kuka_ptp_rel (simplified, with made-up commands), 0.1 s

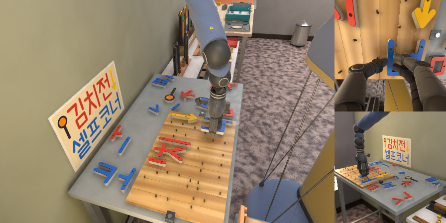R joints 96 17 -128 123 -59 -12 -61, 518 -54 59, -1 -6 -100, -31 -95 6, 9, tips 0 -17 176, 15 15 178, -15 15 178. Torso joints 822. Base. Camera 685 655 724, 4 -78 -62, -100 0 -5

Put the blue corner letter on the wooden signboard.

PTP_REL {A1 -0.19, A2 0.24, A3 0.01, A4 -0.17, A5 0.27, A6 0.12, A7 -0.49}
GRIP(0.0)
